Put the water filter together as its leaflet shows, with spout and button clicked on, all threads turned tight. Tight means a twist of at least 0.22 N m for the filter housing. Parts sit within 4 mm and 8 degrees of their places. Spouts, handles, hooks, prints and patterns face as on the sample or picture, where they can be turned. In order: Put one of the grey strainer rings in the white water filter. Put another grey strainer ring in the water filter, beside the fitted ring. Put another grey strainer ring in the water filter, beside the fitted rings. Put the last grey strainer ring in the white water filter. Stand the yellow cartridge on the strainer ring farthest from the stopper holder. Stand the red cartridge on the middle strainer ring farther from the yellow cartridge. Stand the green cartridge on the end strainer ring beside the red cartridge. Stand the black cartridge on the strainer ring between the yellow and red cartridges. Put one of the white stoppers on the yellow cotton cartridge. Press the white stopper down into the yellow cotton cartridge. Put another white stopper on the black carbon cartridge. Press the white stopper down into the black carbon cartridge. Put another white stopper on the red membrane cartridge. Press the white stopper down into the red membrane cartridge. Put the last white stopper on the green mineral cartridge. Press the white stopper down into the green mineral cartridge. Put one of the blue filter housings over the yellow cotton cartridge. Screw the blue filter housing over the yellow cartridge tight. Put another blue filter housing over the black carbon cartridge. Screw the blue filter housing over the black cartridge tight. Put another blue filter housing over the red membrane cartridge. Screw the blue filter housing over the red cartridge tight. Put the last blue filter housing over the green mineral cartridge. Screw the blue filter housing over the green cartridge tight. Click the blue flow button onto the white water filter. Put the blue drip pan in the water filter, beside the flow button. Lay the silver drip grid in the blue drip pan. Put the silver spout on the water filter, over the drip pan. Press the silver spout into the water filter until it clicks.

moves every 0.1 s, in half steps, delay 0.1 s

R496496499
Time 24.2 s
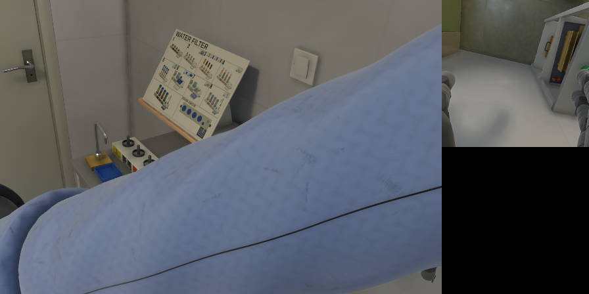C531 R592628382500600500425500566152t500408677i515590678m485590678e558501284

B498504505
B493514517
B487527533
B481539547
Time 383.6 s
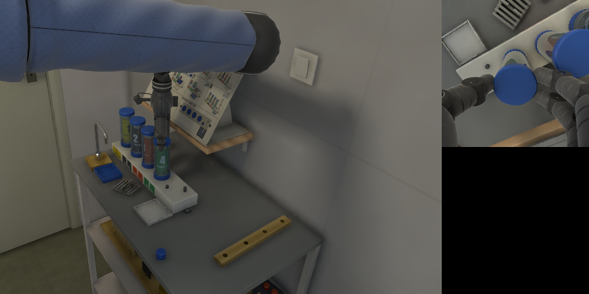C531 R467658518500600500491500600048t500463676i515532678m485534678e518548427

R500496500500570500500
R498496500
R502496498500510500500i500489497m500483495
R502496498
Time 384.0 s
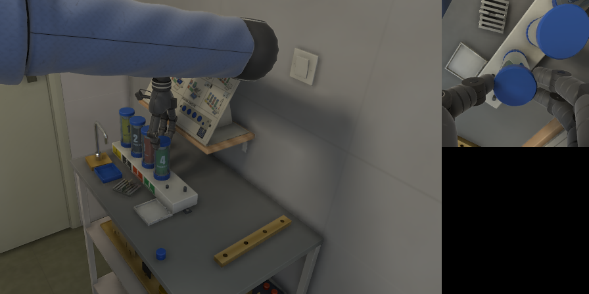C531 R466658518500600500527500596047t500463676i515531678m485535678e518551427

Rt500518496i500491498m500485497
Rt500508498i500496499m500494499e499490504
R502496498500506498500t500499500i500501500m500501500e499482506
Rt500498500i500502500m500502500e499480506
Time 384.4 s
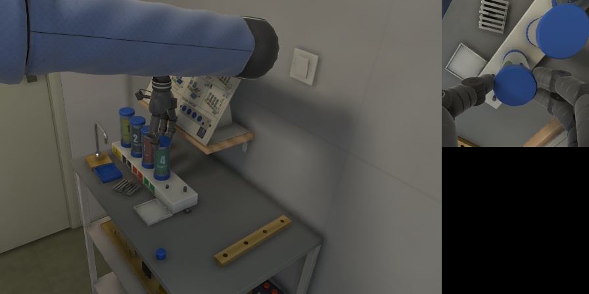C531 R466658518500600500528500596049t500462676i515531678m485535678e518550427

R500496498t500498500i500503500m500503500e499480506
R498484498t500497500i500503500m500504500e501468506
R499466496500498500500t500492500i500512500m500509500e503452507
R498454486500492500500i500512500e510436498
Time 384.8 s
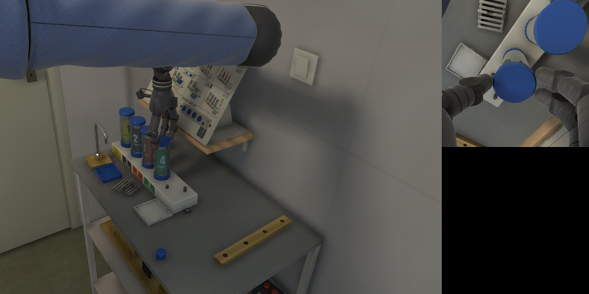C531 R467656518500600500530500595056t500458677i515536678m485539678e519545428

R500454472500486498500t500497500i500508500m500505500e513432494
R504460448500478498500e524428477
R507470426498472498500t500503500i500497500m500497500e529422468
R510488406498468498500t500511500i500489500m500489500e537444453
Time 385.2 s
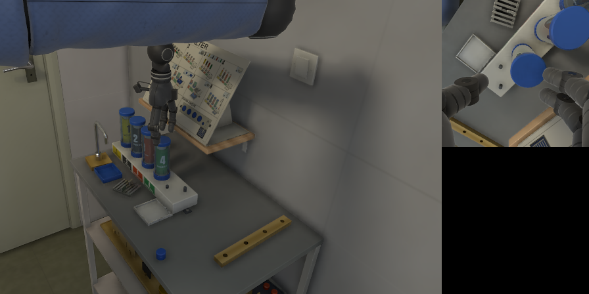C531 R468647511502600501518499598069t500453677i515545678m485545678e522530425

R509508396498464498500t500512500i500488500m500488500e536480445
R512526395498462498500t500512500i500489500m500489500e539502441
R511542397499462496500t500508498i500494499m500494498
R512548405499464496500t500502500i500499500m500498500
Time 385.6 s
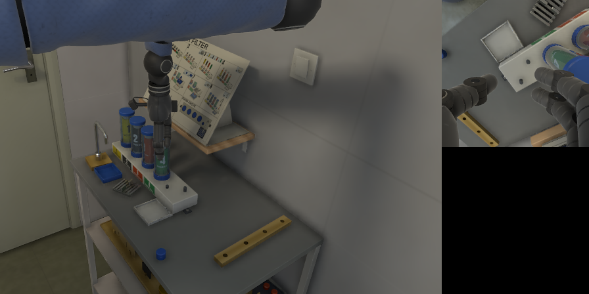C531 R471650490504600502492499600044t500466677i515533678m485533678e530523414

R508560404499464496500t500508498i500494499m500493499
R508558406501464496500t500519494i500485496m500485496
R510560404501464496500t500502500i500498500m500498500e529530442
R510560406501466496500t500493502i500504501m500505501e527528443
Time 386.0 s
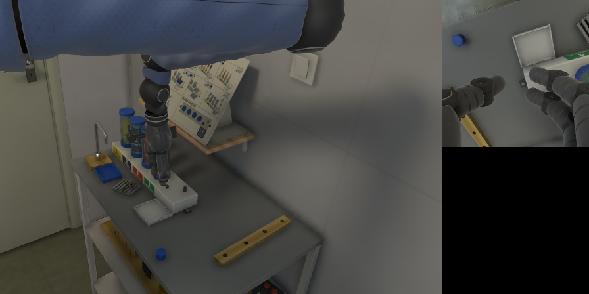C531 R473663470506600503466499594021t500479673i515524676m485522676e537528403

R509560408501466496500t500488504e525532441
R509562410501464496500i500504501m500505501e525536437
R511564409503464496500e524534431
R508562416502466498500
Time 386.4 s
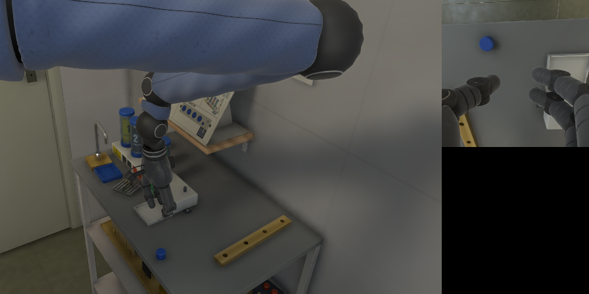C531 R476677451508600506442500582039t500469677i515530678m485530678e542535391

R507558426502468498500
R504546446500476500500
R503532466500484500500
R500516486500490500500
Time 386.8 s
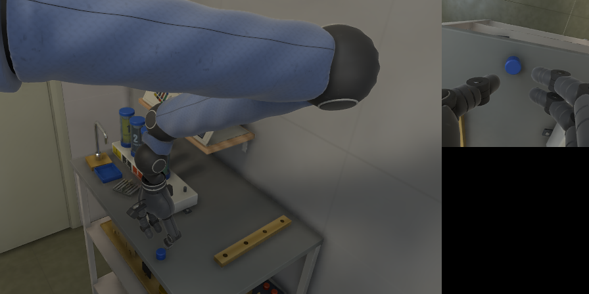C531 R478688437507599508427500568039t500468677i515530678m485530678e545541379

hold
hold
hold
R500510500
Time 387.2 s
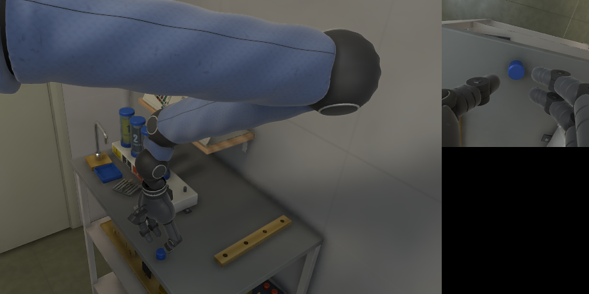C531 R478690436507599508425500566039t500468677i515530678m485530678e546543378

R500524500
R500534500e499530490
R500536500e499542482
R500532498
